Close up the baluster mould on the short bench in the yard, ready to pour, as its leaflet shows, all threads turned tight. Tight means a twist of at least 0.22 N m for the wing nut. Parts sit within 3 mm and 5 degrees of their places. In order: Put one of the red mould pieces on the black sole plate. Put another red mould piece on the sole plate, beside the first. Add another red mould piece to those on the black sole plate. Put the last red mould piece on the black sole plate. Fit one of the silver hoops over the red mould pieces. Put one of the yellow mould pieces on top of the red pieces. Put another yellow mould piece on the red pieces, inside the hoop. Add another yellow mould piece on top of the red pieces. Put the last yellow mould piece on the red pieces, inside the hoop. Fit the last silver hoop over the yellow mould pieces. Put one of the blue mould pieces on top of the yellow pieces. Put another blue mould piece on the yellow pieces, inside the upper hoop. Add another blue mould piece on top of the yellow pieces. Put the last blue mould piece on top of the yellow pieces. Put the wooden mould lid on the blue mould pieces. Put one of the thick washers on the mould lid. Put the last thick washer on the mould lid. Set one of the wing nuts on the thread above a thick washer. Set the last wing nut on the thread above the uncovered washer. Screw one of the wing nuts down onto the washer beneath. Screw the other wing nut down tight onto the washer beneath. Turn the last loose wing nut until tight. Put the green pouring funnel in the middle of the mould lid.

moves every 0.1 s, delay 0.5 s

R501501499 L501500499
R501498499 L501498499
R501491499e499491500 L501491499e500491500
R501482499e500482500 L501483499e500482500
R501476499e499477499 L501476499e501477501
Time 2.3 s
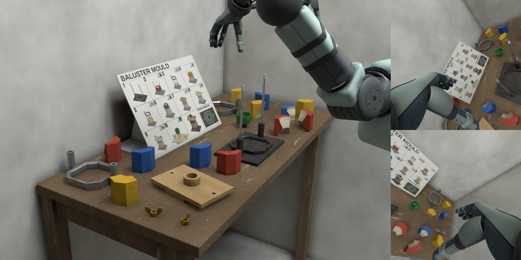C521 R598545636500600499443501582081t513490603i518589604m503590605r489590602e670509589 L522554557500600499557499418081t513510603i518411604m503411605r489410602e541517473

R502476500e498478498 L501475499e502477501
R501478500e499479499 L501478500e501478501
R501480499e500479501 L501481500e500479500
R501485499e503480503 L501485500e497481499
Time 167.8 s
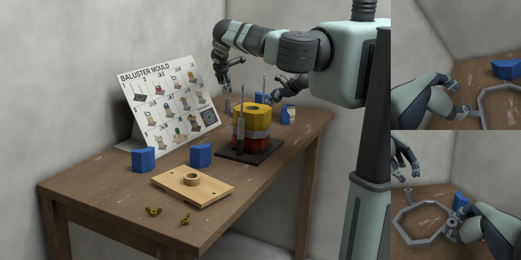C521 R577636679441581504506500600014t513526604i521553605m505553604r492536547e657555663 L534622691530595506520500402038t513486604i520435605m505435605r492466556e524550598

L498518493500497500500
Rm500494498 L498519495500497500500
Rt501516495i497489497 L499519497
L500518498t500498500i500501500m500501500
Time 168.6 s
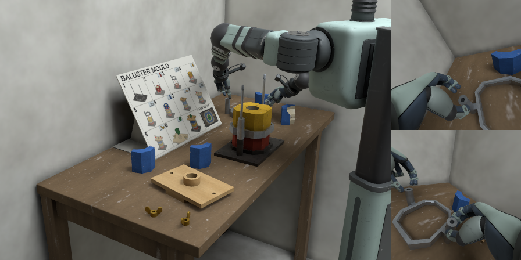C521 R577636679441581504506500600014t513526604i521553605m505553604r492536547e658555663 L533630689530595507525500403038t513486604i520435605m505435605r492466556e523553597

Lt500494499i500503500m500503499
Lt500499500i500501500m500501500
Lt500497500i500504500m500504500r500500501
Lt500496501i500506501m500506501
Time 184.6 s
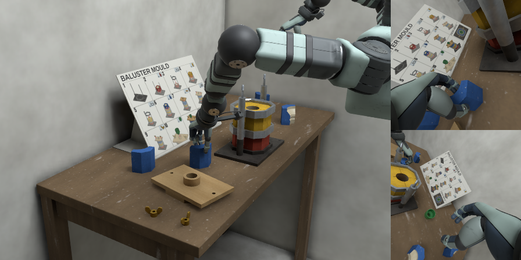C521 R585569647500600500402500520038t513514604i520564605m505565605r492534555e672531649 L505633558501600500546499411032t513483604i520439605m506438605r492467555e523540482

L501501499500500499500t503469487i498514495m499514494r500500497
L501500499t504466484i498516494m499517492
L501494499i498517494m499518492r500500498
L501486499r500500498
L500474500t503475490i498514495m498515494r500500498
L501464500500501501500r500500498
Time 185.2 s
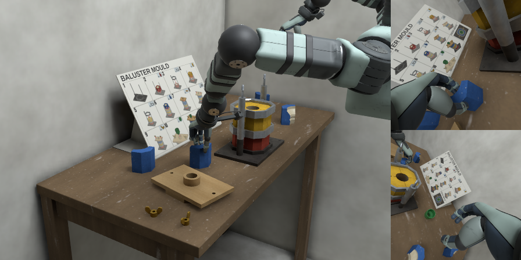C521 R585569647500600500402500520038t513514604i520564605m505565605r492534555e672531649 L505633558501600500546499411023t513478604i520444605m506443605r492466555e523540482

L501454499500502501500t503472488i497516495m498516493r500500498e508478488
L501446499500503500500t503470487i497517494r500500498
L501439499500503500500t503471487r500500498
L502436500500504500500t503472488i499516494r500499498
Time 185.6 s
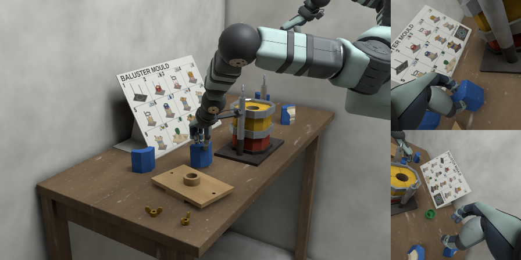C521 R585569647500600500402500520038t513514604i520564605m505565605r492534555e672531649 L505631558502600500546499411020t513476604i521444605m506443605r492466552e523538481

L503435500500504500500
L505435501500504501500
L511437504500504501500e516475497
L519440507500505500500t502473489i498516495m500515494r500499499
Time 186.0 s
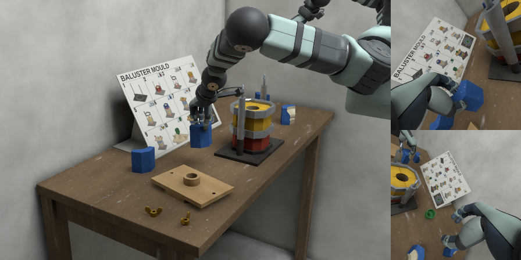C521 R585569647500600500402500520038t513514604i520564605m505565605r492534555e672531649 L505612558502600500544499410020t513476604i519444605m505444605r492466550e527529476

L532449513500505500500
L544460519500505500500
L553476522499504500500
L557491525500504501500t502475490i499514495m499514494
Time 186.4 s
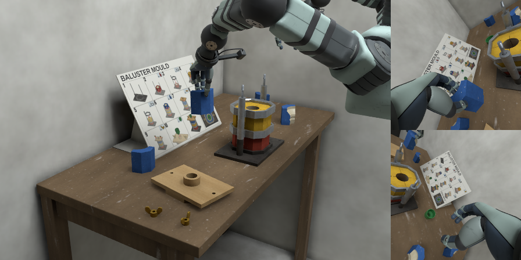C521 R585569647500600500402500520038t513514604i520564605m505565605r492534555e672531649 L505588558502600500539500408020t513476604i519444605m505444605r492465548e534516472

L558506525500504501500m499513494
L555518524500504500500t502476491e503493528
L544532519500504499500i499513496
L531541513501503500500
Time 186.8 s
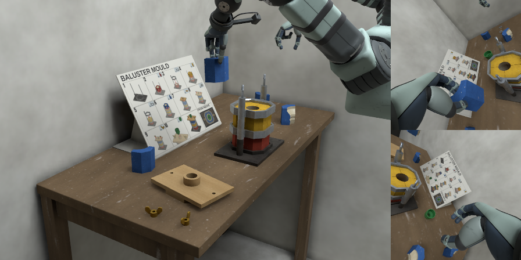C521 R585569647500600500402500520038t513514604i520564605m505565605r492534555e672531649 L515564563501600500533500406020t513476604i519444605m505444605r492464547e541506474

L517542506501502500500
L507538501
L502527499
L500517499t501474490i498514495
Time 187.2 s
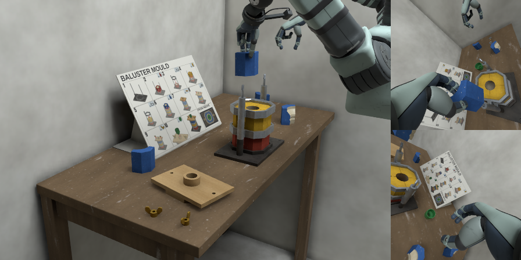C521 R585569647500600500402500520038t513514604i520564605m505565605r492534555e672531649 L541563575500600499527499404020t513477604i519444605m505444605r492464547e545499484

L500509499
L501505498
hold
L500501499t503473489m500514493
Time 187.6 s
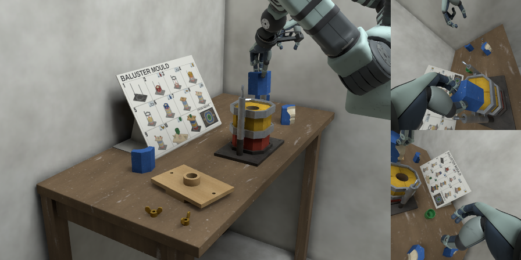C521 R585569647500600500402500520038t513514604i520564605m505565605r492534555e672531649 L550580580500600500523500403020t513477604i520444605m505444605r492464547e541503494

hold
hold
hold
L501503500502500501500
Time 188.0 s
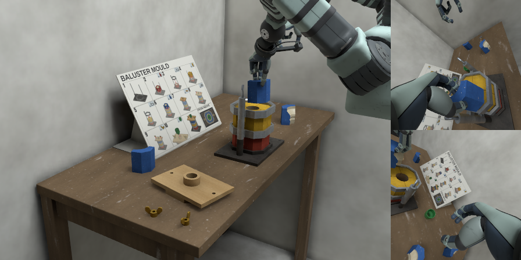C521 R585569647500600500402500520038t513514604i520564605m505565605r492534555e672531649 L550585579500600500523500403020t512477604i519444605m505444605r492464547e540505496

L501506500503501502500
L501508500503501502500
L501508501504501502500
L502508501504501502500
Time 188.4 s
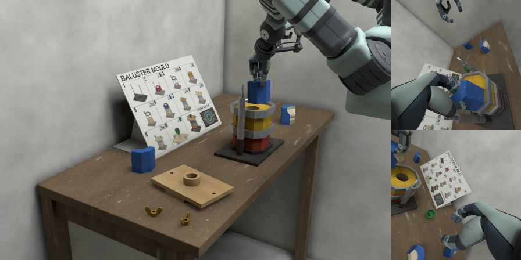C521 R585569647500600500402500520038t513514604i520564605m505565605r492534555e672531649 L550586580500600500523500403020t512477604i519444605m505444605r492464547e539505496

L501508501504501502500
L501508500
L501509500501500501500
L501508500
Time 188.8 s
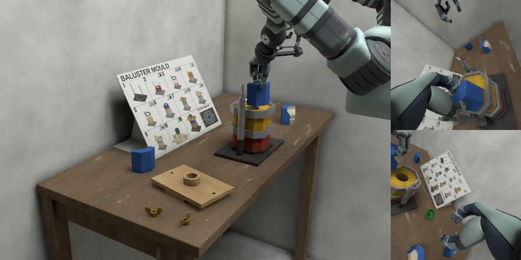C521 R585569647500600500402500520038t513514604i520564605m505565605r492534555e672531649 L550588580498600504522504403020t512477604i519444605m505444605r492464547e538506496

L501506500499500500500
L500505499498500499500
L500504499498500500500t502479493i499511497m499511496
L501502499499500500500t500492498i500504499m500504499
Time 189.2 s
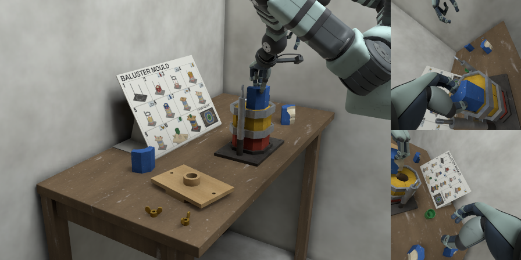C521 R585569647500600500402500520038t513514604i520564605m505565605r492534555e672531649 L550592581496600508521509403020t512477604i519444605m505444605r492464547e536509497

Lt500501500i500499500m500499500
hold
L500500499i500499500m500499500
Lt500501500
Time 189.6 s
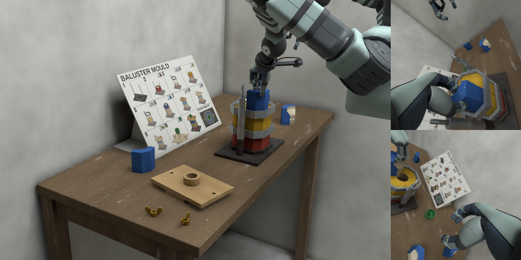C521 R585569647500600500402500520038t513514604i520564605m505565605r492534555e672531649 L550594581496600507521507403020t512477604i519444605m505444605r492464547e536510499

Lt500502500i500497500m500497500
Lt500507500i500493500m500494500r500501502
Lt500508500i500492500m500492500r500501504
Li500495500m500495500r500501504
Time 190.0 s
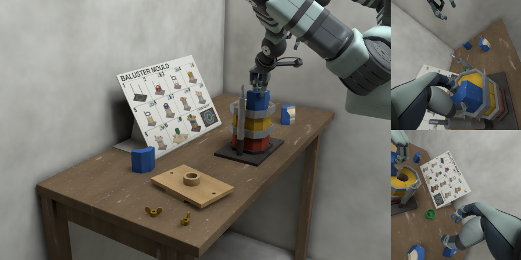C521 R585569647500600500402500520038t513514604i520564605m505565605r492534555e672531649 L550595581496600505521506402024t512479604i519442605m505442605r492464547e536510500

Lt501503500r500501505
Lr500501505
Li501500500
hold
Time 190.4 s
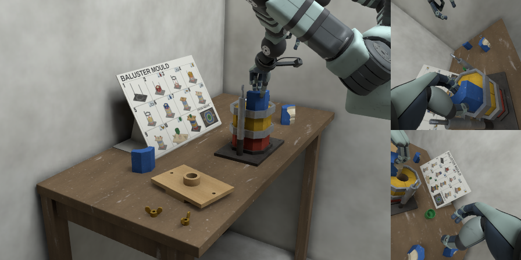C521 R585569647500600500402500520038t513514604i520564605m505565605r492534555e672531649 L550595581496600506521506402033t512483604i519438605m505438605r492465548e536510500

hold
L501500499
Le498502499
hold
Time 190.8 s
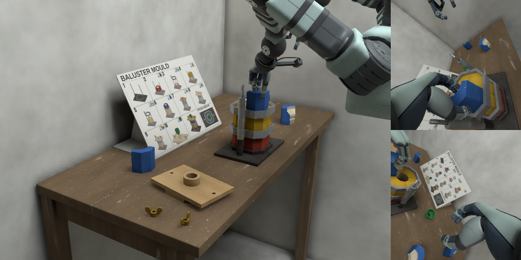C521 R585569647500600500402500520038t513514604i520564605m505565605r492534555e672531649 L550595581496600506521506402040t513487604i519434605m505435605r492466554e536510500

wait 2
L501490499
L500479498i500499500m500499500
L493471496500499500500
L483469493500498500500
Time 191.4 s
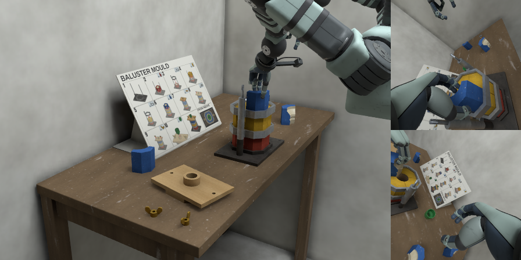C521 R585569647500600500402500520038t513514604i520564605m505565605r492534555e672531649 L550595581496600505521506402041t513487604i520434605m505435605r492466555e536510500

L466478487499497500500
L450492482499496499500
L441505479499496499500e487520471
L439512478499495499500e486523476
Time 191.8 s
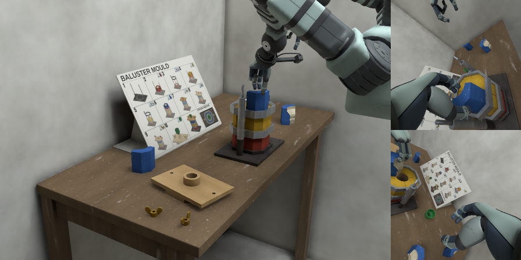C521 R585569647500600500402500520038t513514604i520564605m505565605r492534555e672531649 L550592581496600506521506402041t513487604i520434605m505434605r492466555e537508498

L440515478499494499500
L441516479500494500500
L441517479499494500500
L440518479499494499500
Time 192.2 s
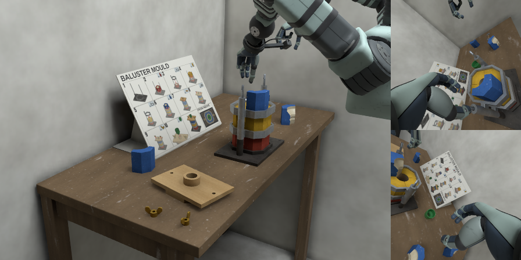C521 R585569647500600500402500520038t513514604i520564605m505565605r492534555e672531649 L540581577496600505525505403041t513487604i520434605m505434605r492466555e537507486

L440518479499494499500
L441518479500494500500
L442520480500495500500
L444525480499495499500
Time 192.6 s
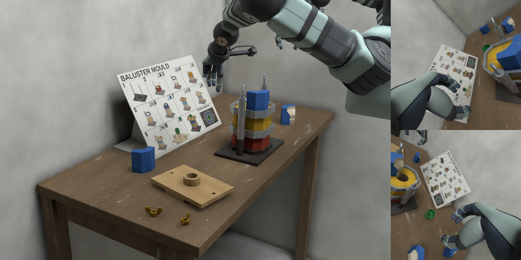C521 R585569647500600500402500520038t513514604i520564605m505565605r492534555e672531649 L510587567498600503533504406041t513487604i520434605m505434605r492466555e532516478

L450531483499495499500
L459535486500495500500
L474537490
L488535494500498500500
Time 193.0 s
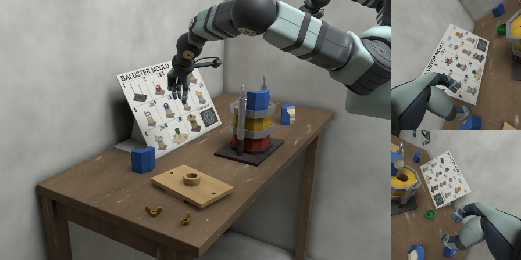C521 R585569647500600500402500520038t513514604i520564605m505565605r492534555e672531649 L485595558499600502541502409041t513487604i520434605m505434605r492466555e529523478

L497526498
L500517500
L501510500
L501505500
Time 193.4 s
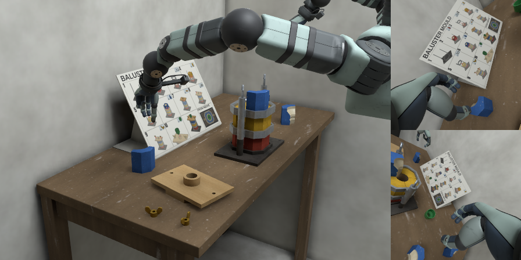C521 R585569647500600500402500520038t513514604i520564605m505565605r492534555e672531649 L465605551501600500546500411041t513487604i520434605m505434605r492466555e524533486

L501502499
L501501500
hold
hold
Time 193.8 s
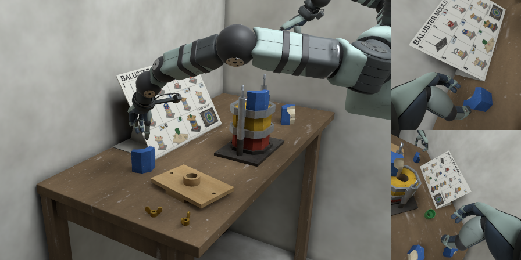C521 R585569647500600500402500520038t513514604i520564605m505565605r492534555e672531649 L460618549501600500548500413041t513487604i520434605m505434605r492466555e522541489

hold
L501510500
L501519500500501500500
L501525500
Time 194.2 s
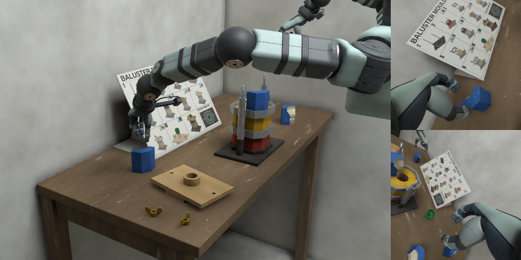C521 R585569647500600500402500520038t513514604i520564605m505565605r492534555e672531649 L460620549501600500549500413041t513487604i520434605m505434605r492466555e522542489

L500525500t500498500i500502500m500502500
L501522500t500497500
L501517499t501487498i499506499m500506498r500500499
L501509499t500498500i500503500m500503500r500500501
Lt500497500i500505500m500505500
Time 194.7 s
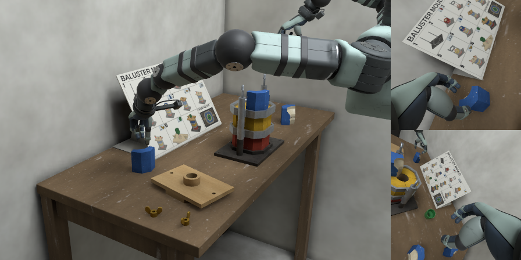C521 R585569647500600500402500520038t513514604i520564605m505565605r492534555e672531649 L460624549501600500548500412041t513487604i520434605m505434605r492466555e522544490

Lt499499501i500506500m500506501r500500501
L501501500i500505500m500505500
Lt500497500i500505500m500505500
L501501499t500501500i500504500m500499500
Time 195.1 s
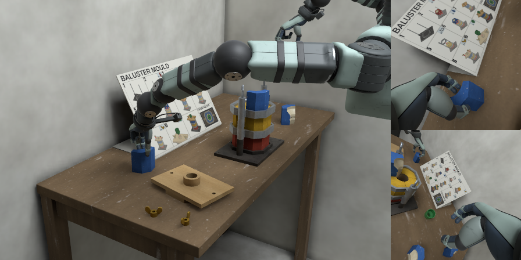C521 R585569647500600500402500520038t513514604i520564605m505565605r492534555e672531649 L460633549501600500548500412035t513483604i520436605m505436605r492466555e521550492

Lt501488497i499505499m500506498r500500499
Lt502474491i498511496m499512495r500500497
Lt503472490i498512496m499514495
L501500499t503476492i499511497m499513495
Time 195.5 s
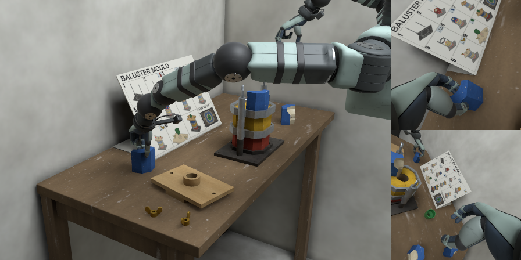C521 R585569647500600500402500520038t513514604i520564605m505565605r492534555e672531649 L460633549501600500548500412025t513480604i520443605m505442605r492466556e521551492

L500494499t503476491i499512496m499514494r500500498e500499498
L500486499r500500498e500495495
Re498501501 L502475500500502500500t502475491i499514496r500500498e501485496
L505465502500506500500t502473489i498515495m500514494r500500498e502478496
L515459507500513500500t503470487i498517494m500516493r500500498
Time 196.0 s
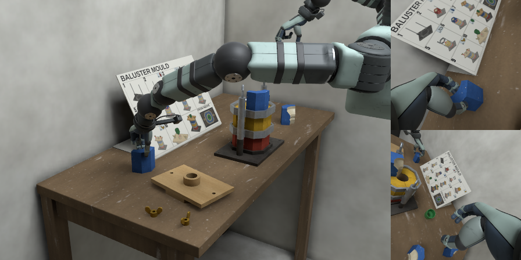C521 R585569647500600500402500520038t513514604i520564605m505565605r492534555e672531649 L460633550500600500548500412021t512478604i519444605m505443605r492466554e521551492

L525456512500520500500r500500498
R501500499 L534456517500525500500t503471487i498516494m499515493r500499498
L540458521500529500500t503472488
L543462522500532500500t502473489i498515495m498514494r500499499
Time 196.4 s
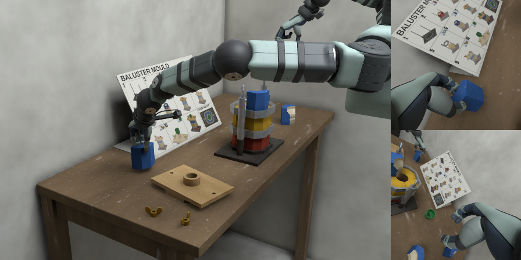C521 R585569647500600500402500520038t513514604i520564605m505565605r492534555e672531649 L460628549501600500547500412020t513477604i520444605m505444605r492466551e521548490

L544466523500533500500
L543469522500532500500t502475490i499514495r500499499
L543470522500532500500m500513495
L542470522500532500500t502476491
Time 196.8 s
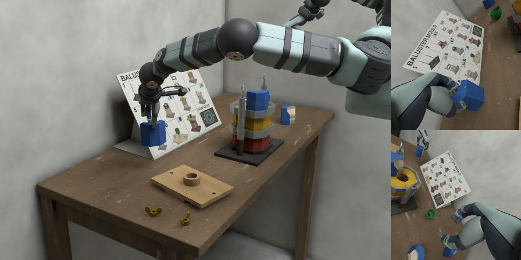C521 R585569647500600500402500520038t513514604i520564605m505565605r492534555e672532649 L467613553501600500527500404020t513477604i520444605m506444605r492466549e523536488

L542470521500532500500
L543470522500532500500
L544470522500532500500t502477492i499513496m499512495
L546469523500531500500
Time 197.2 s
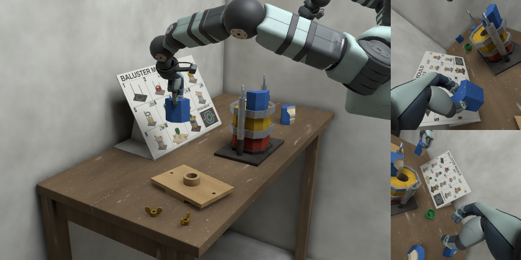C521 R585569647500600500402500520038t513514604i520564605m505565605r492534555e672532649 L487595564501600499476500403020t512477604i519444605m505444605r492465548e527525493

L547468524500530499500t502478492i499512496
L546471523500528499500
L542477521500523500500
L531493515500515500500t503477492
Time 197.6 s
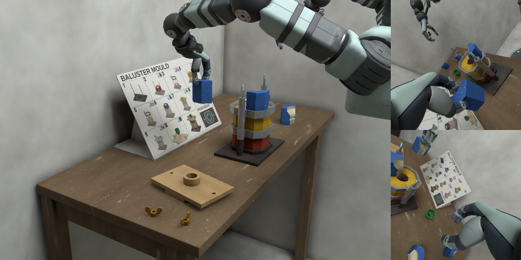C521 R585569647500600500402500520038t513514604i520564605m505565605r492534555e672532649 L505582574500600499434500425020t512477604i520444605m506444605r492464547e532518504

L520509509501509499500
L509516503t503476491i498513496m499513495
L503514500500501500500
L500509499
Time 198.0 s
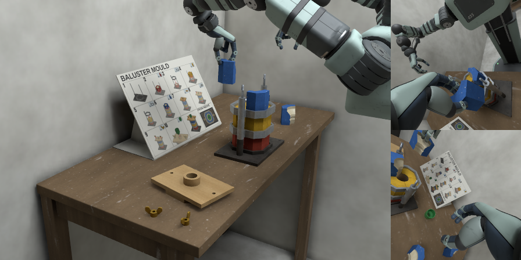C521 R585569647500600500402500520038t513514604i520564605m505565605r492534555e672532649 L522570584500600499410500457020t512477604i520444605m506444605r492464547e539513517

L501505499
hold
L500501498
hold
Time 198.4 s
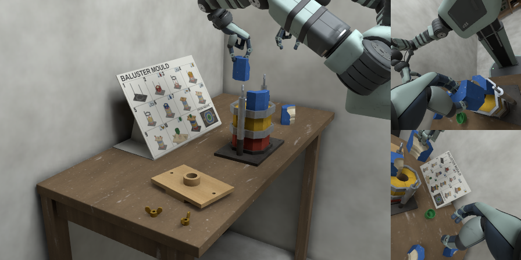C521 R585569647500600500402500520038t513514604i520564605m505565605r492534555e672532649 L533569590501600500403500477020t513477604i520444605m506444605r492464547e541513522

Lt502477492m499512495
hold
hold
hold
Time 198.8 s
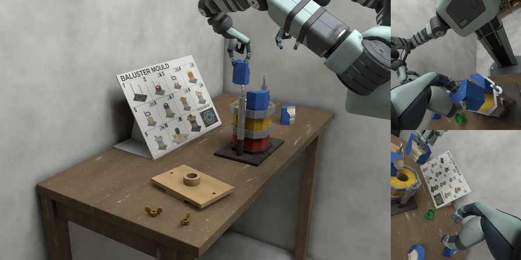C521 R585569647500600500402500520038t513514604i520564605m505565605r492534555e672532649 L533572591500600499403500477020t513477604i520444605m506444605r492464547e541514523

hold
L501500498
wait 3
L500503498502501499500
L501506498504501498500
L501509497505501497500
L501511497504501497500
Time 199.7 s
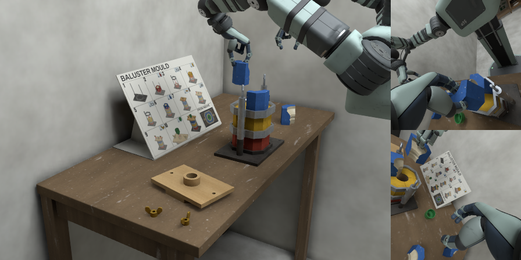C521 R585569647500600500402500520038t513514604i520564605m505565605r492534555e672532649 L533573590500600499403500477020t512477604i520444605m506444605r492464547e541514523

L501516498
L501520499501500499500
L501523499
L501522499501500499500
L502517499
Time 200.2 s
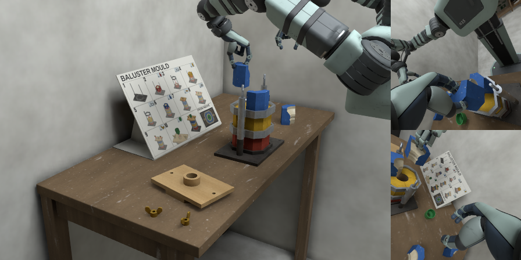C521 R585569647500600500402500520038t513514604i520564605m505565605r492534555e672532649 L533575590503600504403504478020t512477604i520444605m506444605r492464547e539515521

L501510499
L501506499t503478492i498512496
L501504499500500499500
hold
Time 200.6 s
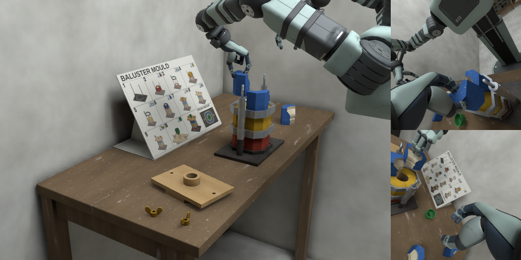C521 R585569647500600500402500520038t513514604i520564605m505565605r492534555e672532649 L534582590505600506403506478020t512477604i520445605m506444605r492464547e537519521

Lt503476492i499513496
L500500499
hold
hold
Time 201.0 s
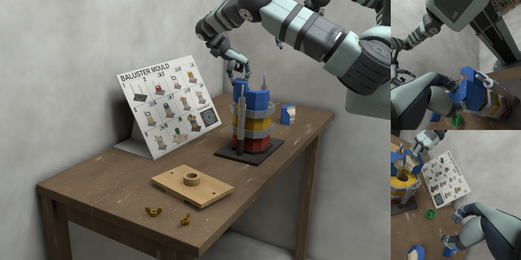C521 R585569647500600500402500520038t513514604i520564605m505565605r492534555e672532649 L534589590505600506403507478020t513477604i520444605m506444605r492464547e536521521

L501500498
Lt502478492i498512496
hold
L501500499
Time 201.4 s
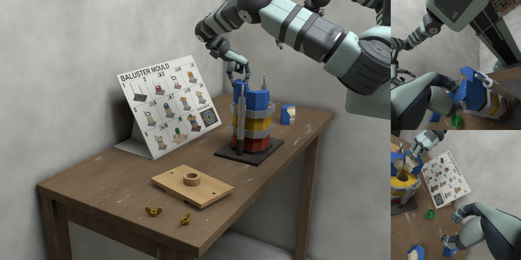C521 R585569647500600500402500520038t513514604i520564605m505565605r492534555e672532649 L534589590506600506403508478020t513477604i520444605m506445605r492464547e536522522

L502504500500501500500
L503507500
L502508499500501500500
L501508499
L501507499500500501500
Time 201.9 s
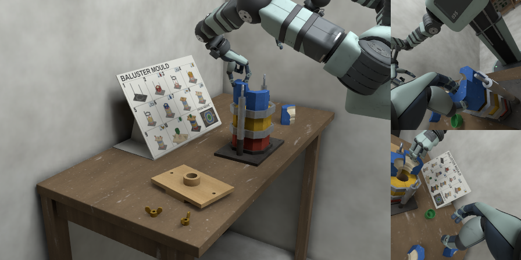C521 R585569647500600500402500520038t513514604i520564605m505565605r492534555e672532649 L534589590506600506403508478020t513477604i520444605m506445605r492464547e536522522

L501505499500500502500
L501503499500500502500
L501504499500500502500t501483495i499509497m499509497
Lt500494499i500503499m500503499
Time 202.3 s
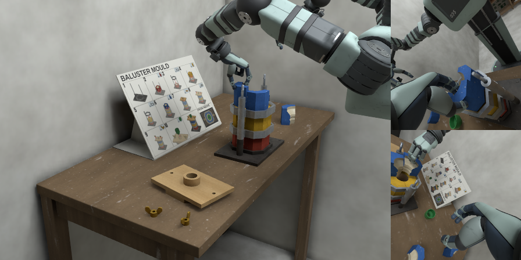C521 R585569647500600500402500520038t513514604i520564605m505565605r492534555e672532649 L534592590507600506402508480020t513477604i520444605m506445605r492464547e536523522

Lt500501500i500499500m500499500
hold
Li500499500m500499500
Lt500501500i500499500
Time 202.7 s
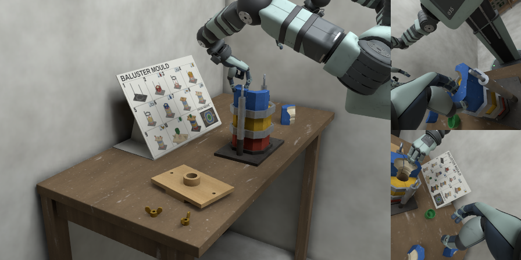C521 R585569647500600500402500520038t513514604i520564605m505565605r492534555e672532649 L535594590505600506402506480020t513477604i520444605m506445605r492464547e536523523

Lt500503500i500497500m500497500
Lt500507500i500494500m500493500r500501502
Lt500508500i500492500m500490499r500501504
Lt500505500i500495500m500494500r500502505
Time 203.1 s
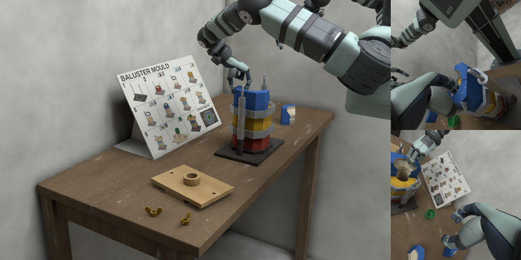C521 R585569647500600500402500520038t513514604i520564605m505565605r492534555e672532649 L535595590503600506402505480024t513479605i520443606m506443606r492464547e536523524

L501500499m500498500r500501505
Lr500500504
Lr500500503
hold
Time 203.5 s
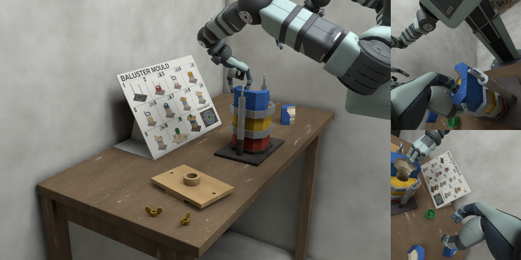C521 R585569647500600500402500520038t513514604i520564605m505565605r492534555e672532649 L534595590503600506402505480033t513483605i520438606m506438606r492465548e536522524

hold
hold
hold
L501500498
